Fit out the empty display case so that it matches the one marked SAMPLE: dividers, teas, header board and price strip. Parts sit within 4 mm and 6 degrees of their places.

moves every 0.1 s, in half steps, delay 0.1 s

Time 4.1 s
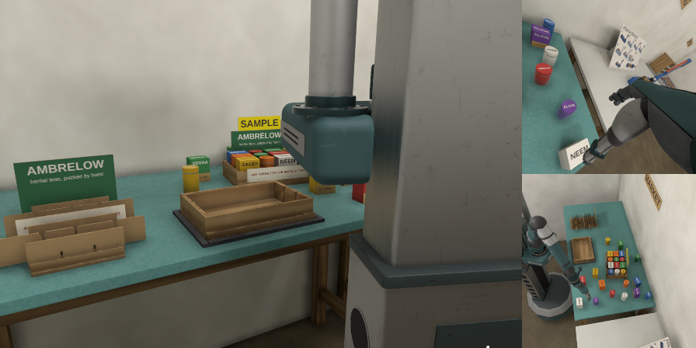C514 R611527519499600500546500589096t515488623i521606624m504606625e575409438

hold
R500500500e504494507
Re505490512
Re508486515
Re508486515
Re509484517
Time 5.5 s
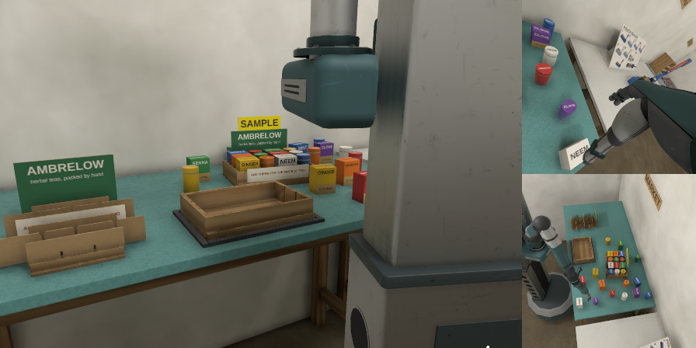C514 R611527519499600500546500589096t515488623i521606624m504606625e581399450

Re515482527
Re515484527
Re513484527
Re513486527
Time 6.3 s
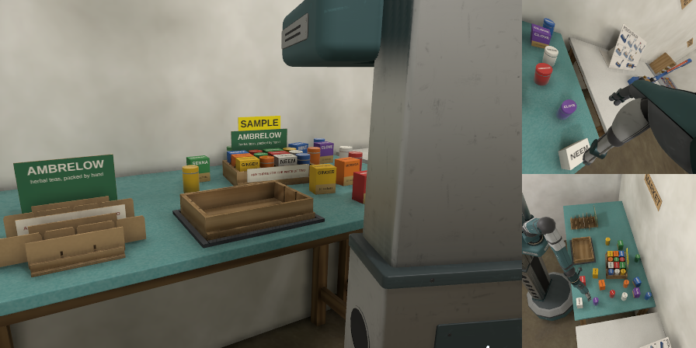C514 R611527519499600500546500589096t515488623i521606624m504606625e586393461

Re512490524
Re512490522
R500498500e510490522
Re509492519
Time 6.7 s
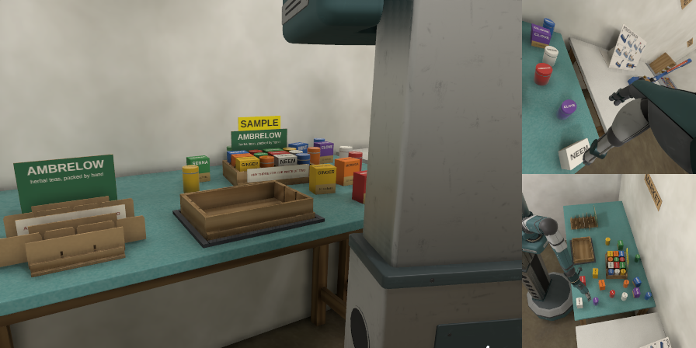C514 R611527519499600500546500589096t515488623i521606624m504606625e589391466

Re508494515
Re505496510
Re504496507
hold
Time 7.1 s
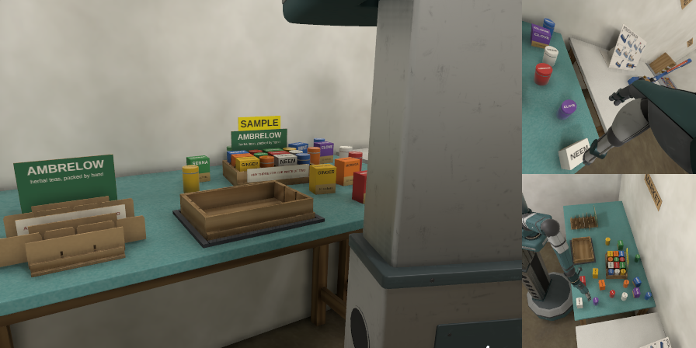C514 R611527519499600500546500589096t515488623i521606624m504606625e591389469

Re503496505
hold
hold
hold
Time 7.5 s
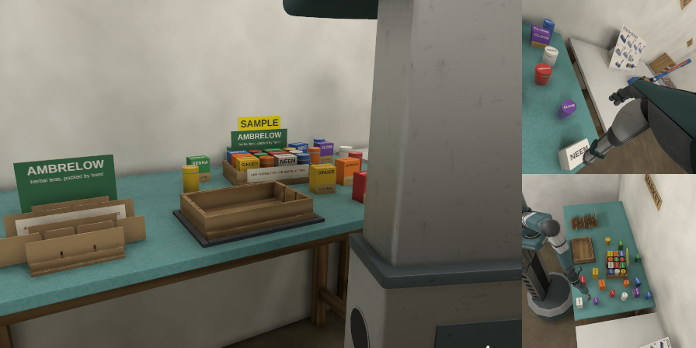C514 R611526519499600500546500589096t515488623i521606624m504606625e591389471

hold
hold
R516506480500506500500t500508501i500493501m500492500
R536514456500514500500t500512501i500488501m500488500
R556524431501522502500t500513501i500486501m500488500
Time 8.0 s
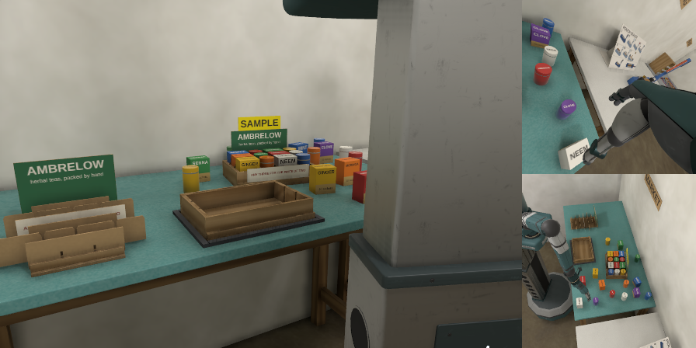C514 R612527518499600500547500588096t515490624i521604625m504605625e592389470

R567530413501526502500t500512500i500489500m500488500
R571536402502530501500t500512500i500489500m500488500
R570536397502532501500t500512500i500489500m500488500
R566538390501532502500t500512500i500489500m500488500
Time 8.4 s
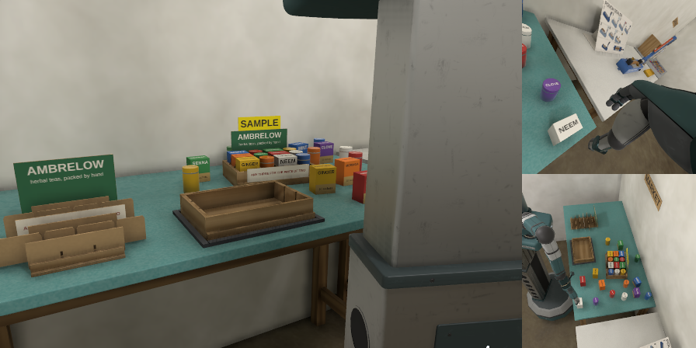C514 R625533501498600502562500578066t515506624i521587626m504588625e603393466

R560536388499532502500t500511500i500488500m500488500
R551538384502534501500t500509500i500488500m500488500
R545538382502534501500t500509500i500487500m500488500
R536540377502534501500t500509500i500489500m500488500
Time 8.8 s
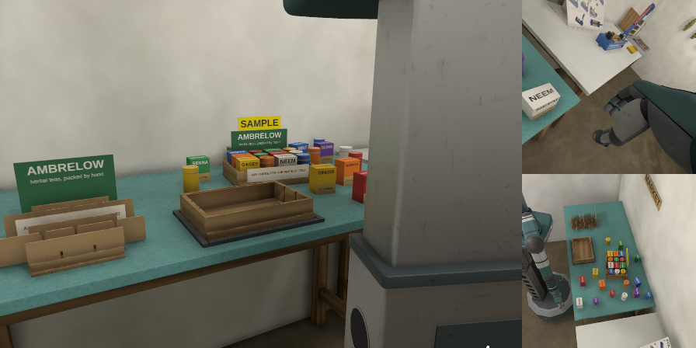C514 R636541479497600504579500561038t515520625i521572626m504573625e618400457

R528540377502534501500t500510500m500495500
R520542377502536501500t500501500i500498500
R513542377502536501500t501510497i500492497m500495498
R506538387502534501500t500504500i500499500m500497500
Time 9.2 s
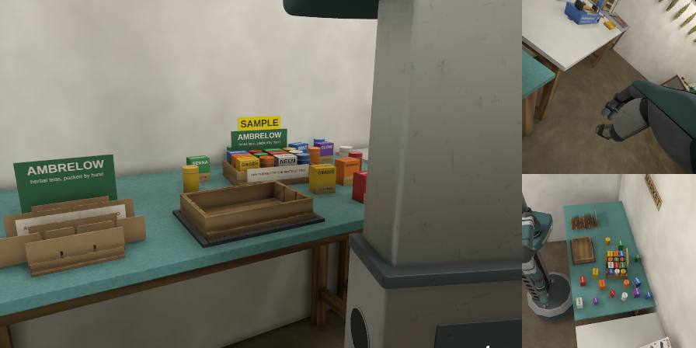C514 R642550454498600506592500539019t515529625i521562626m504564626e631410443

R502532402500530500500t501510497i500493498m500497499
R499524425500522500500t502519493i499488495m500495497
R500516450500516500500t499498501i500503501m500500501
R500508473m500502501
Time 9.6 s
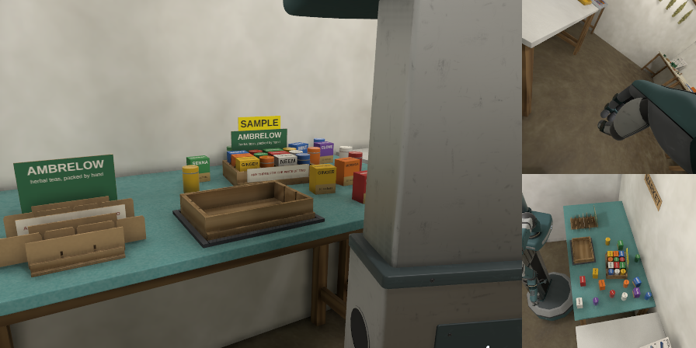C514 R643557435499600508598500518001t516540621i521553623m504559624e639419428

Rm500503502
Rt500496501
R501500498
hold
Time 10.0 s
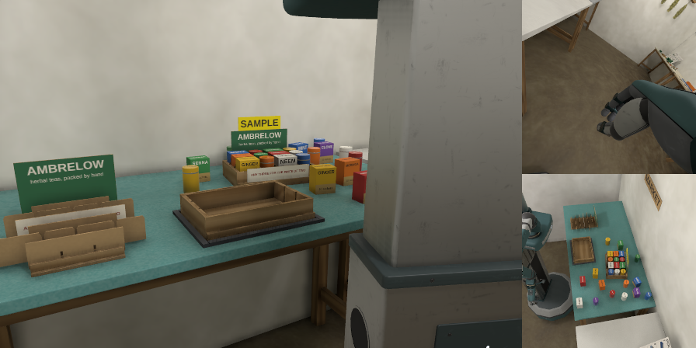C514 R643558431499600508599500515013t515533624i521561626m504561625e640421426

hold
B498500503
B491500512
B481500526
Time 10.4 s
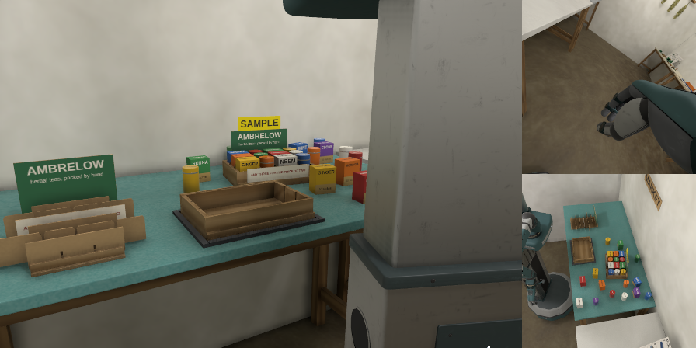C514 R643558431499600508599500515013t515533624i521561626m504561625e640421425

B470499541
R499498497 B461498553
B454497562
B449497569
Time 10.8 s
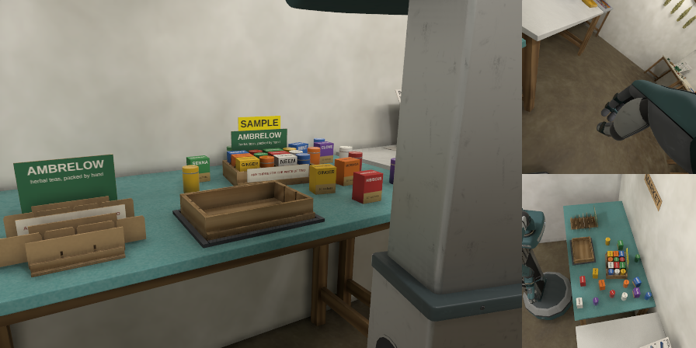C514 R639557428498600507596500528013t515533624i521561626m504561625e638421423

B445496574
B443496576
B443496576
B445496573
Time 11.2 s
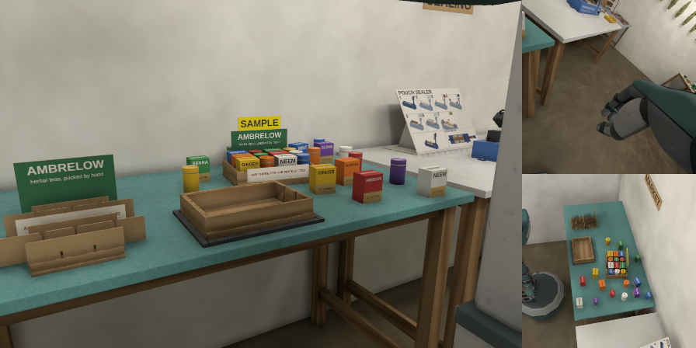C514 R634557422496600507588500548013t515533624i521561626m504561625e634421417

R500502503 B449496569
B455497560
B463498549
B471498538
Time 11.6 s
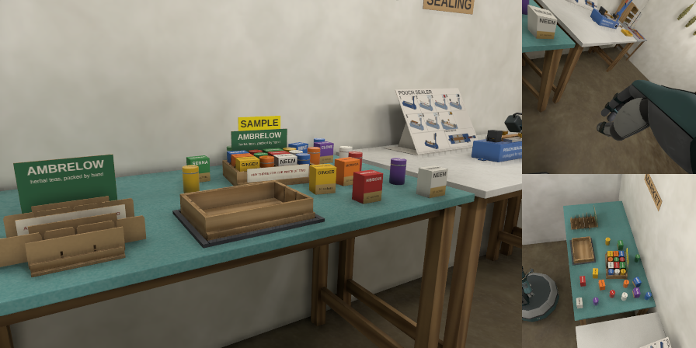C514 R631558415495600506577500564013t515533624i521561626m504561625e631421410

B481499526
R500500500 B491499512
B500499505
B506499510
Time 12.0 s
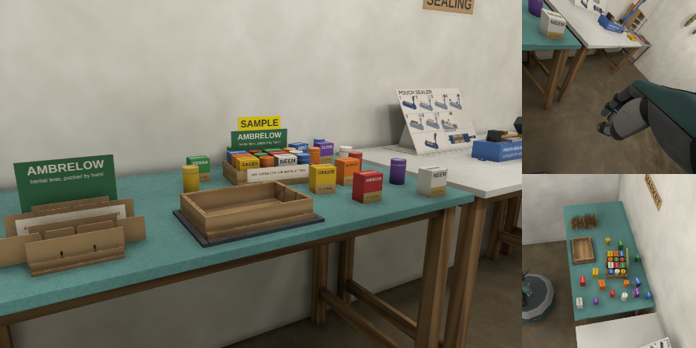C514 R630558413495600506573500569013t515533624i521561626m504561625e631421407

B511499519
B516500529
B521500538
R498500501 B526501546
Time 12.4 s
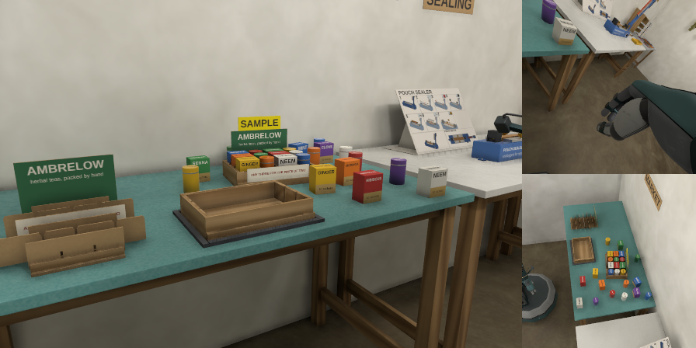C514 R622558419494600505569500572013t515533624i521561626m504561625e625421411

B531501552
B535501559
B538502565
R498500501 B541503573
